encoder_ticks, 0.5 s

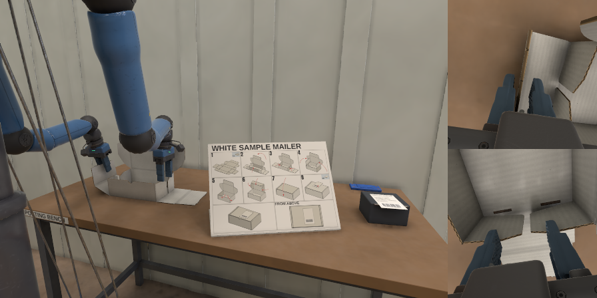R joints -14 13 83 1 -98 -73, 494 -112 938, -4 1 -100, 100 -7 -4, 56. L joints 0 5 93 3 -83 -3, 523 203 942, 26 -6 -96, -6 -100 4, 20. Torso joints 845. Base. Camera -478 -611 1296, 95 23 -22, 24 -97 -1
1894,2193,2997,2059,931,1222,56,2048,2100,3109,2087,1109,2010,20,845,0,0,2048

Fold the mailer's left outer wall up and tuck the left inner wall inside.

1897,2198,2977,2059,944,1219,56,2247,2130,3110,2301,1082,1855,52,845,0,0,2048
